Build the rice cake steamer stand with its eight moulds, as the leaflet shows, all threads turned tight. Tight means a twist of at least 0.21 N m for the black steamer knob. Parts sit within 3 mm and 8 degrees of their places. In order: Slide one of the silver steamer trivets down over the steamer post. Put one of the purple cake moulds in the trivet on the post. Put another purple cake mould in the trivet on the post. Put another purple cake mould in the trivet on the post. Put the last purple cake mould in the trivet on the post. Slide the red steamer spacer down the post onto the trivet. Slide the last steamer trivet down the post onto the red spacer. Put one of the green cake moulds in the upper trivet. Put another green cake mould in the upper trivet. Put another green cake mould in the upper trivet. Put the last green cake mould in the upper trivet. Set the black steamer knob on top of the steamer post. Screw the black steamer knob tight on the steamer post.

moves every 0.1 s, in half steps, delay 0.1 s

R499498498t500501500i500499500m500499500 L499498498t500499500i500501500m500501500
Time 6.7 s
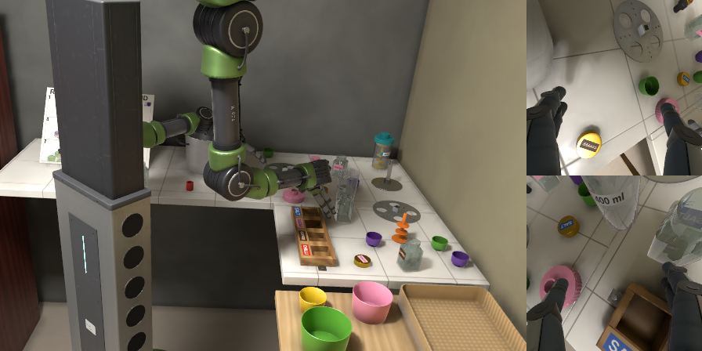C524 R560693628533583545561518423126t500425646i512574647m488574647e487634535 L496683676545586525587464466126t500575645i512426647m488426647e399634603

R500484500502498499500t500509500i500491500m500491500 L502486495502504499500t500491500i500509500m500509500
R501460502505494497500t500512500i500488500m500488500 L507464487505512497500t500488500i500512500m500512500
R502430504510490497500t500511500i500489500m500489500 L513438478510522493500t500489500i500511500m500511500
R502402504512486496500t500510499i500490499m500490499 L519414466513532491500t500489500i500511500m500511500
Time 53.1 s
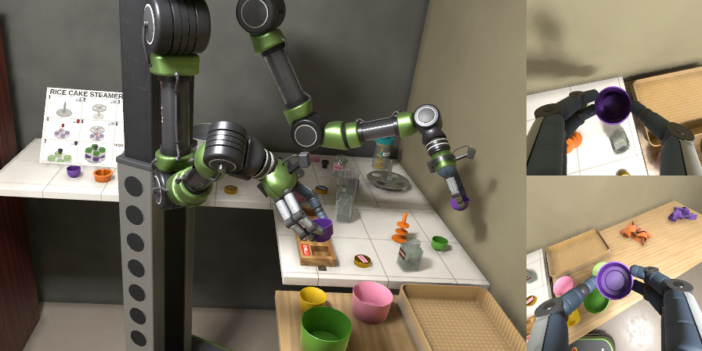C524 R535618455570565471462500408041t500471645i512529647m488529646e457634516 L647645554553584487475502403041t500529645i512470646m488471646e543622605

hold
B500500501
B498501507
B494502519
L496498503 B490504533
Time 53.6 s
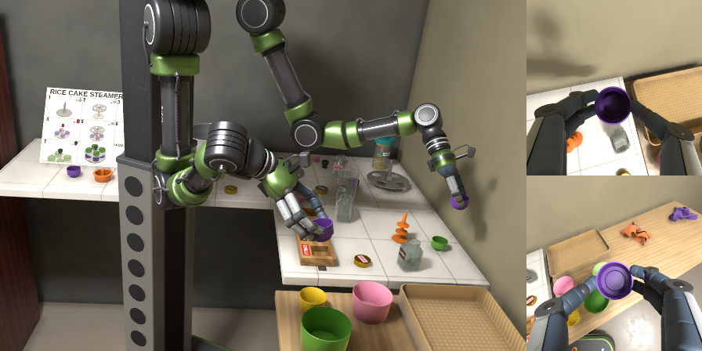C524 R536618456571565472463500407041t500471645i512529647m488529646e457634517 L648645556553584488476502403041t500529645i512470646m488471646e542622607

B487505547
B483507558
B480507567
B479508573
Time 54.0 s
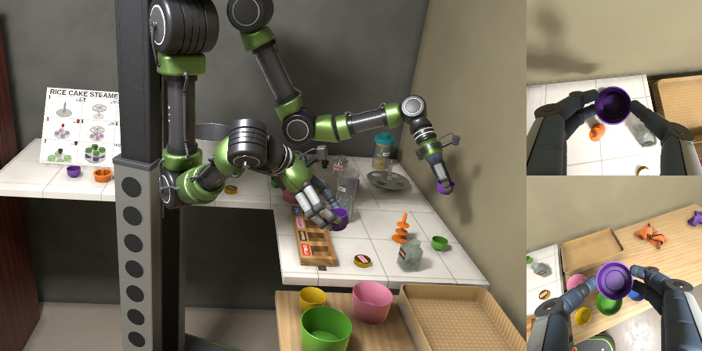C524 R548618473574565482477500403041t500471645i512529647m488529646e461634522 L644645588554584496490502401041t500529645i512470646m488471646e531622625

B478508577
B478508578
B478508576
B480507571
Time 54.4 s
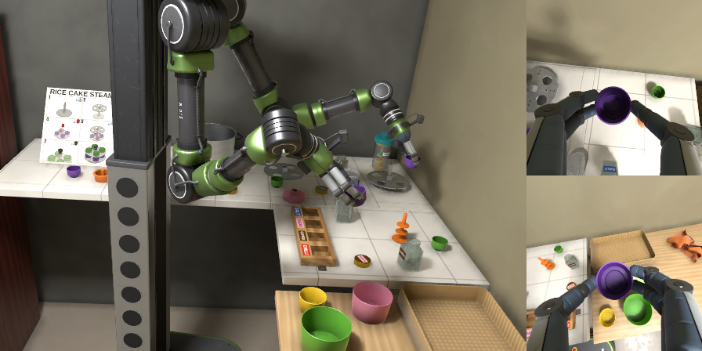C524 R561618502576565499499500400041t500471645i512529647m488529646e466634530 L629645635554584508512501401041t500529645i512470646m488471646e511622646

B481507563
L499498498502500501500 B484506554
B488505542
B492503529
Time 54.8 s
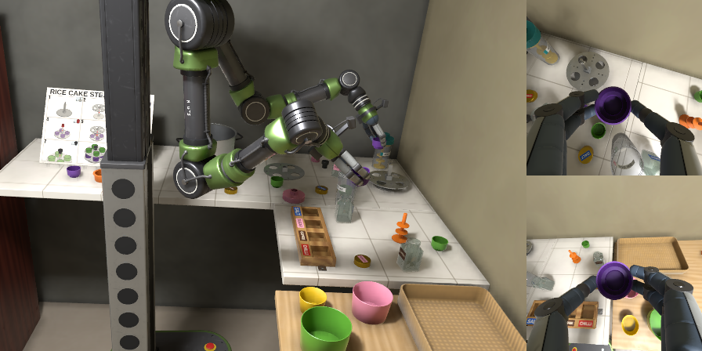C524 R567618526575565512516500401041t500471645i512529647m488529646e469634537 L610645669552584517529501404041t500529645i512470646m488471646e494622658

B496501514
B503501506
B513501506
B523502511
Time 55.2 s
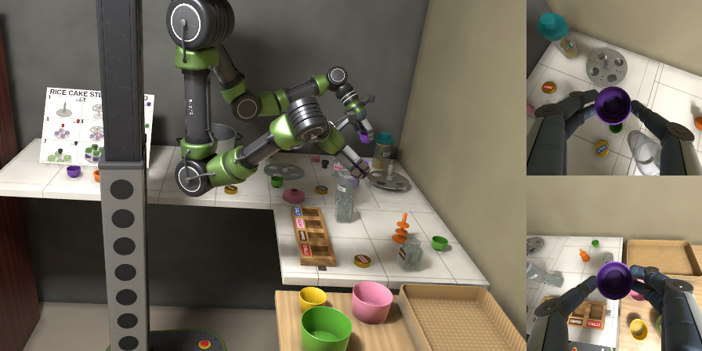C524 R568618532575565516520500402041t500471645i512529647m488529646e471634539 L606645677551584520533502406041t500529645i512470646m488471646e493622661

B533503517
B542505522
B549506526
B553506528
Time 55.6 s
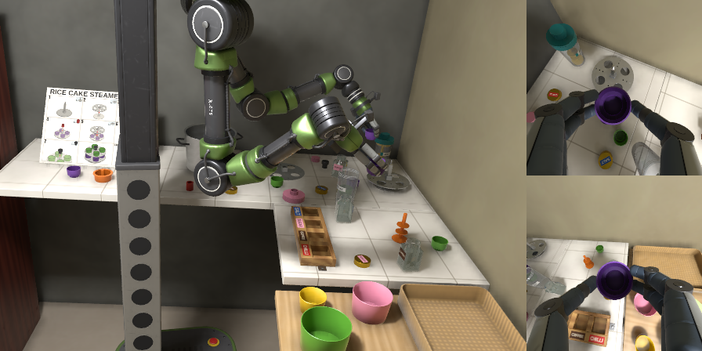C524 R585618543574565520526500403041t500471645i512529647m488529646e490634546 L615645689550584522538502408041t500529645i512470646m488471646e505622669

B554506529
B553506528
B549505526
B543504523
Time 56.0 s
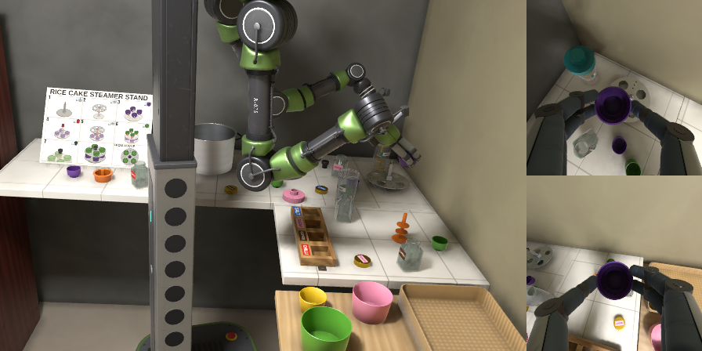C524 R611618563572565525534500406041t500471645i512529647m488529646e514634557 L629646711547584526546502411041t500529645i512470646m488471646e519622681

B535504519
B526503514
B515502509
hold
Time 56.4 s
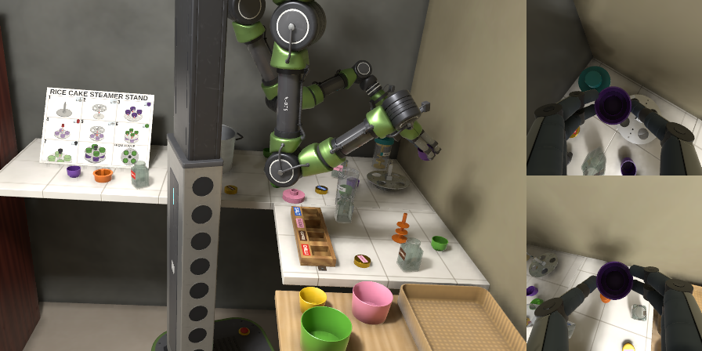C524 R625618576570565529538500408041t500471645i512529647m488529646e527634564 L636646725546584528550502413041t500529645i512470646m488471646e526622687

hold
hold
hold
hold
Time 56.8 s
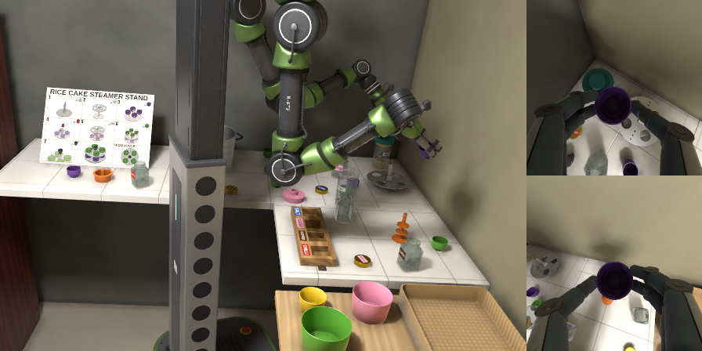C524 R624618575570565529539500408041t500471645i512529647m488529646e527634564 L634645725546584529550502414041t500529645i512470646m488471646e526622687

hold
hold
hold
hold
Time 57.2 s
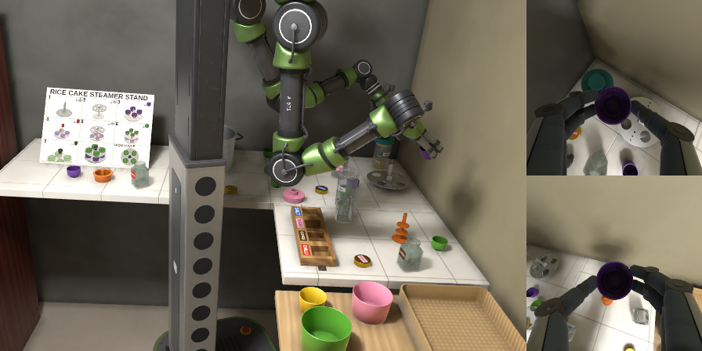C524 R626618576570565529539500408041t500471645i512529647m488529646e527634564 L636646725546584529550502414041t500529645i512470646m488471646e526622688

L490510486500510500500
L488526475500522500500
L485548461500536500500
L482560452500546500500
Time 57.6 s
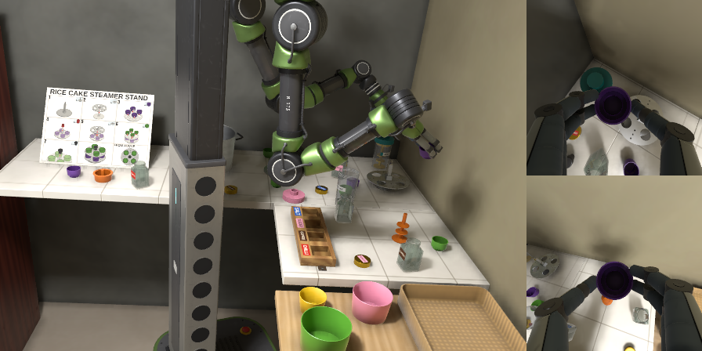C524 R625618576570565529539500408041t500471645i512529647m488529646e527634564 L634648723547584526545502411041t500529645i512470646m488471646e525622687

L478570442500554500500
L476574438498558499500
L475572440498556499500
L479564448498550499500
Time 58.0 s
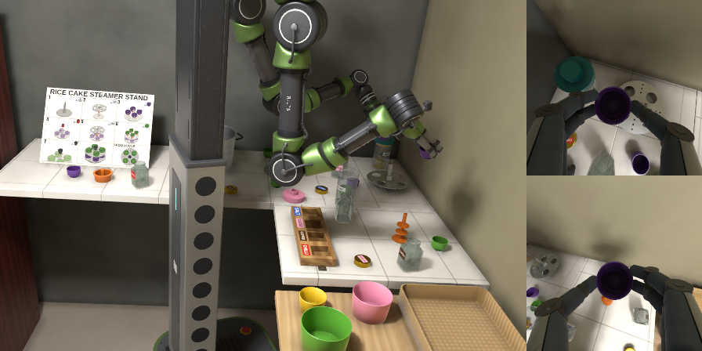C524 R625618576570565529539500408041t500471645i512529647m488529646e527634564 L631659714553584511518502402041t500529645i512470646m488471646e522624686

L485554461500538500500
L489544473500526500500
L493530486
hold
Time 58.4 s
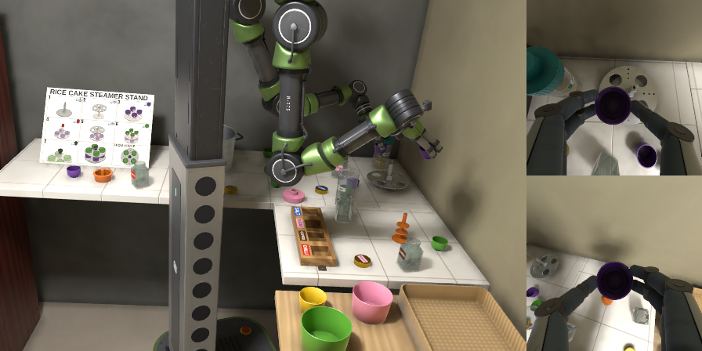C524 R625618576570565529539500408041t500471645i512529647m488529646e527634564 L629668708554584500497502400041t500529645i512470646m488471646e522624686

hold
hold
hold
L499524497
L502552497502502501500
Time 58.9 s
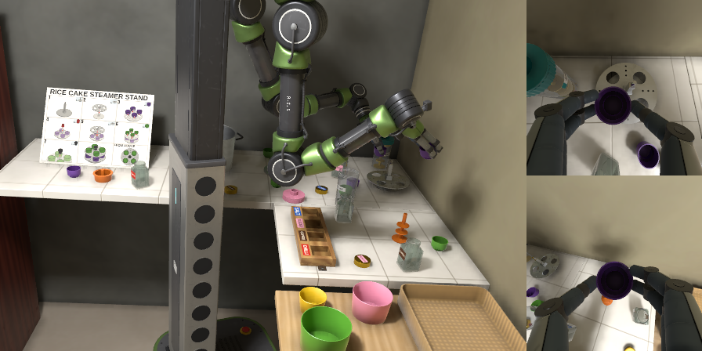C524 R625618576570565529539500408041t500471645i512529647m488529646e527634564 L629669707554584499495502400041t500529645i512470646m488471646e522624686

L503582495
L502592497503502502500
L501588498
L498572499
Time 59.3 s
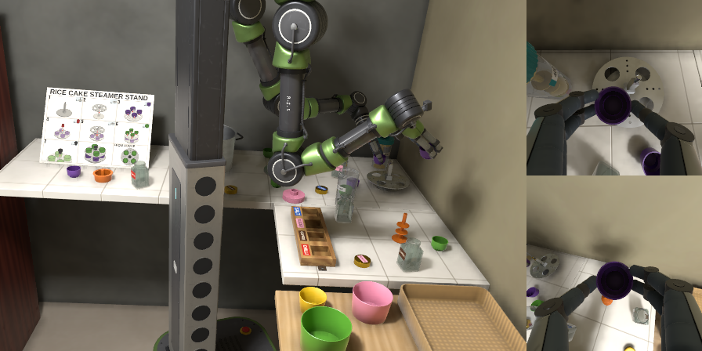C524 R625618576570565529539500408041t500471645i512529647m488529646e527634564 L630681707554584500494503400041t500529645i512470646m488471646e524623687

L498546499
hold
hold
hold
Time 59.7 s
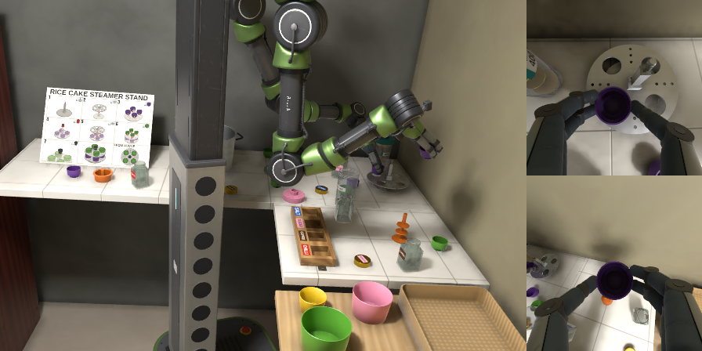C524 R625618576570565529539500408041t500471645i512529647m488529646e527634564 L630689706553585500494503400041t500529645i512470646m488471646e525622687

hold
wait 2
Rt500510497i500491498 L497500501497500501500
L496502502
L496504502497498501500
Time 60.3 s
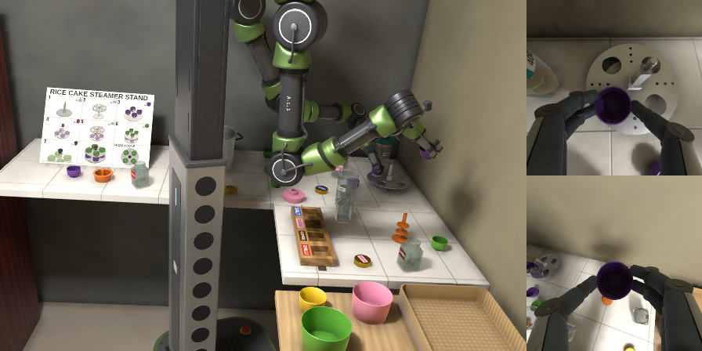C524 R625618576570565529539500408041t500471645i512529647m488529646e527634564 L630689706553585499494503400041t500529645i512470646m488471646e526622687

L496506502
L497508501
L497510501
L498512499
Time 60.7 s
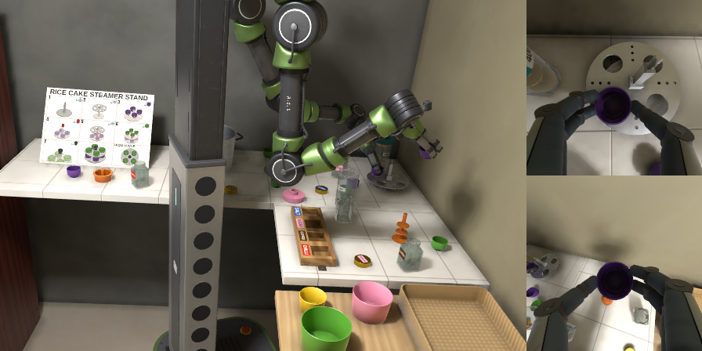C524 R625618576570565529539500408041t500471645i512529647m488529646e527634564 L630691707553585499495502400041t500529645i512470646m488471646e526622688

L496510499
L496506499
hold
hold
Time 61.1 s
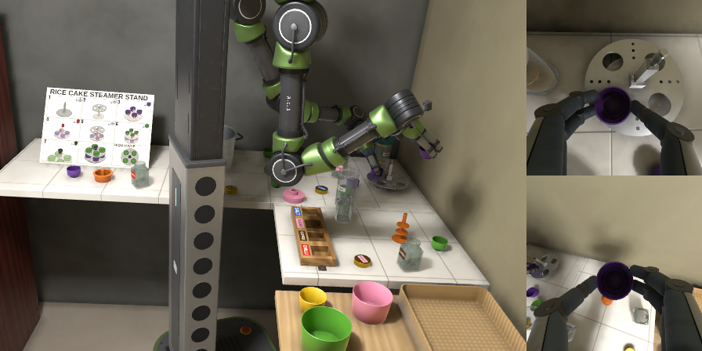C524 R625618576570565529539500408041t500471645i512529647m488529646e527634564 L630692707553585499495502400041t500529645i512470646m488471646e526622688

L498500499
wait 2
Lt500495499i500505499m500505499
Lt500499500i500501500m500501500
Lt500501500i500498500m500498500
L497496501t500502500i500497500m500497500
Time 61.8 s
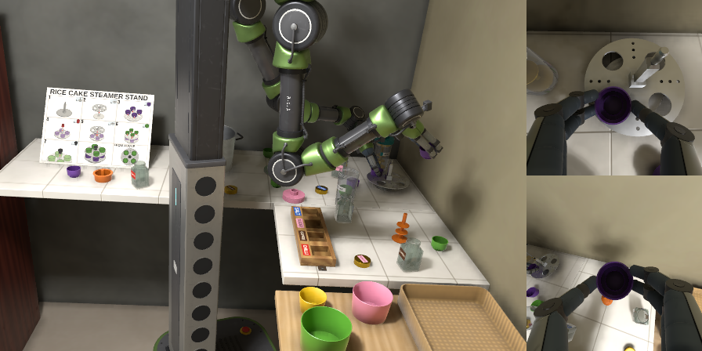C524 R625618576570565529539500408041t500471645i512529647m488529646e527634564 L630692707553585499495502400043t500530645i512470646m488470646e526622688

L497484501t500504500i500496500m500496500
L496470499t500504500i500496500m500496500
L497450498t500504500
L497434498t500503500
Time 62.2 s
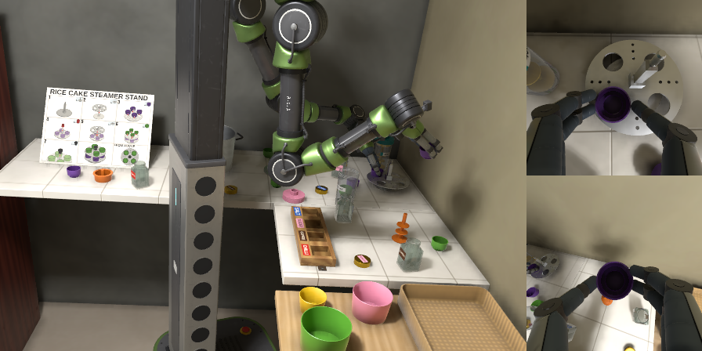C524 R625618576570565529539500408041t500471645i512529647m488529646e527634564 L630690707553585499495502400051t500534645i512466646m488466646e525622687

L498424499
L498424499
L497446501
L497468501
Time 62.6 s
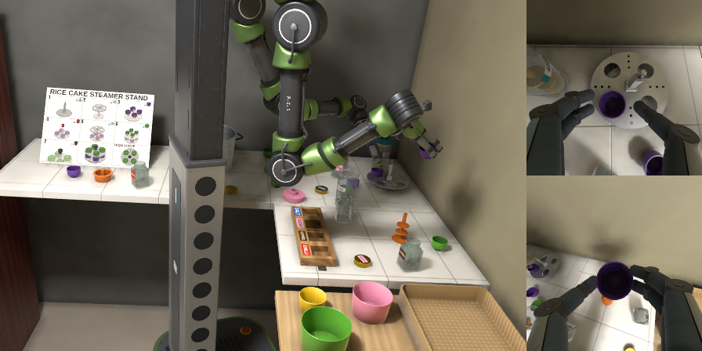C524 R625618576570565529539500408041t500471645i512529647m488529646e527634564 L630679707553585499495502400054t500536645i512465646m488465646e523623686

hold
hold
L498498499
hold
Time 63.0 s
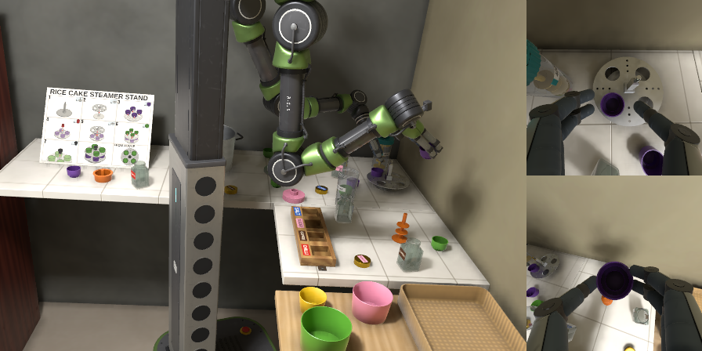C524 R625618576570565529539500408041t500471645i512529647m488529646e527634564 L630676707553585499495502400054t500536645i512465646m488465646e523623686

R498504511500498500500 L489490498
R499516531499496502500 L475474498499498497500
R500532558498494503500 L456452497500498493500
R502544580497492505500 L439430498498496489500
R501556604496490507500 L421412496498494484500
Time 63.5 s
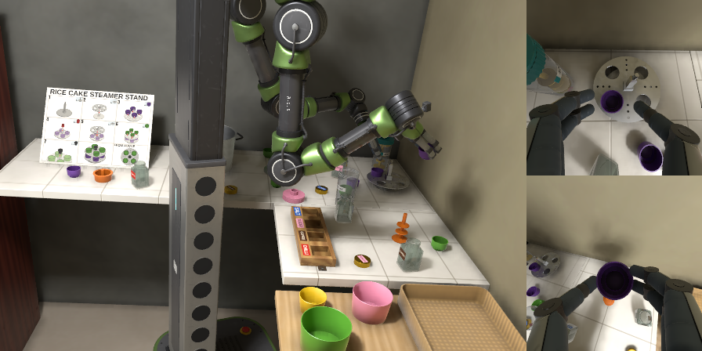C524 R626621581569566530541500409041t500471645i512529647m488529646e525634564 L626672706554584500496502400054t500536645i512465646m488465646e517626684

R503566622496488509500 L408398494498494484500
R503576636496486509500 L398386495499492483500
R505580645494484508500 L393378491498492482500
R505582648494484508500 L389376493499492480500
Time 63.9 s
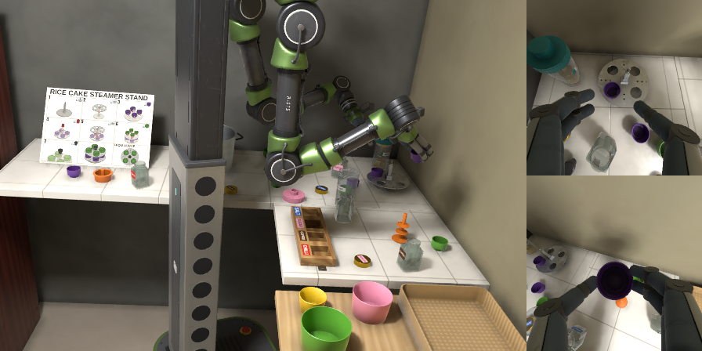C524 R627632600564570533546500411041t500471645i512529647m488529646e523634564 L612656706562579501500502400054t500536645i512465646m488465646e503631679

R506582650493484510500 L387374492499492480500
R506584650493484510500 L390376492499492480500
R506584650493484510500 L396382491499494483500
R506584650494484508500 L406396493501494484500
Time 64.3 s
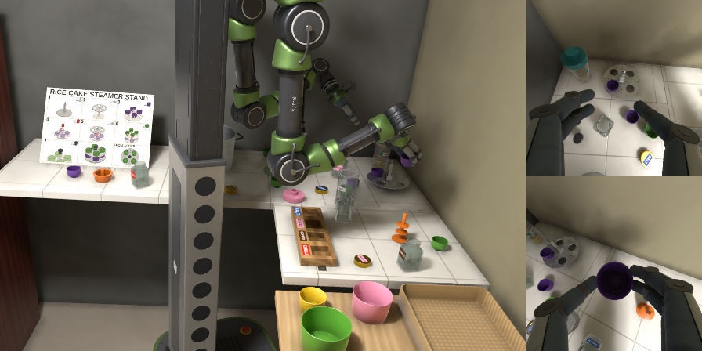C524 R628646624557574535553499415041t500471645i512529647m488529646e529634566 L595636705570572504505501400054t500536645i512465646m488465646e492633673

R506582650494484508500 L418410493500494486500
R505582652494484508500 L434426495501496488500
R507582651494484508500 L447440496499496490500
R507582651493484510500 L463458497
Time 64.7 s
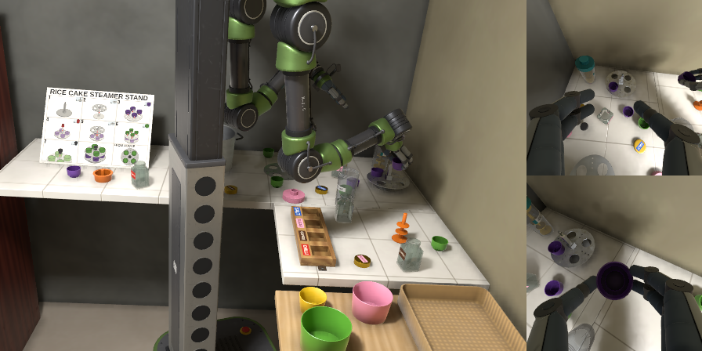C524 R629659648550578536560498420041t500471645i512529647m488529646e539632573 L582622704575566506508500400054t500536645i512465646m488465646e487634670

R507584651492484509500
R505580648493486507500 L489490498
R505576640493486507500
R504574620496488507500
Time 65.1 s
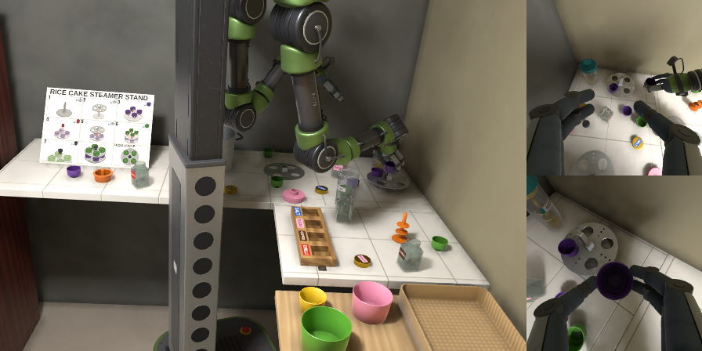C524 R630673672544582537567498426041t500471645i512529647m488529646e551627586 L579618704576565507509500400054t500536645i512465646m488465646e486634669

R503572593497490505500
R502570562498494503500
R501562532499496502500
R498546513
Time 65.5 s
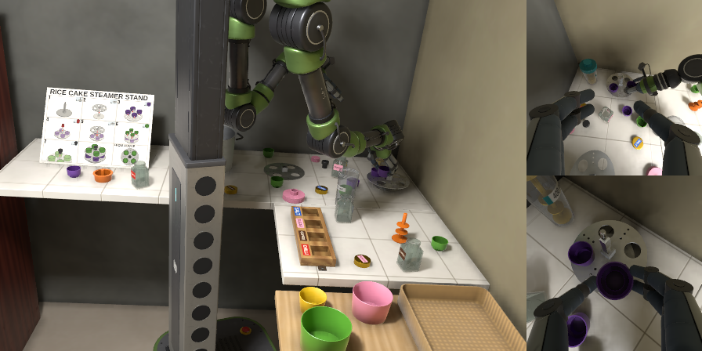C524 R631685687540584536570498429041t500471645i512529647m488529646e559621596 L579618704576565507509500400054t500536645i512465646m488465646e486634669

R499528502
hold
hold
hold
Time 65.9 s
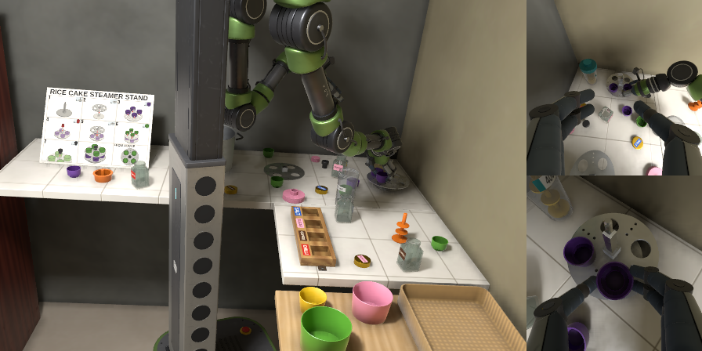C524 R631690688539584537571498430041t500471645i512529647m488529646e560620598 L579618704576565507509500400054t500536645i512465646m488465646e486634669

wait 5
L498498496
R499496497
hold
L499498497
hold
